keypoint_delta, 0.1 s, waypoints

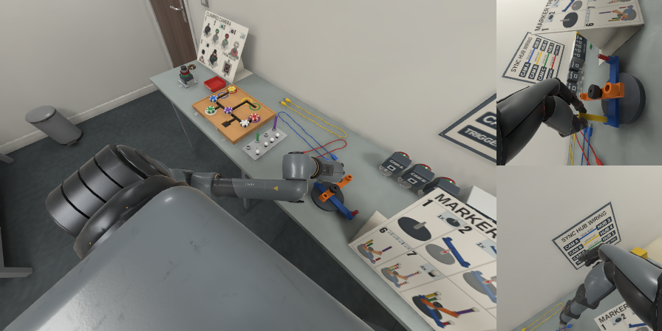R 489 131 115, -17 45 88, 98 12 13, 96, tips 17 -13 122, 29 106 123, 6 107 125, -18 107 121. L 286 529 299, 30 82 49, -95 20 24, 1, tips 16 -32 124, 24 -54 125, 6 -45 63, -14 -43 56. Base. Head 37 57. Camera 631, 0 84 54, 100 0 0

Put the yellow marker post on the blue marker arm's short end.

R500500500t500500500 L500503500505499499496501501t503489497i499510496m500500501r500501500 B500500500 E497499
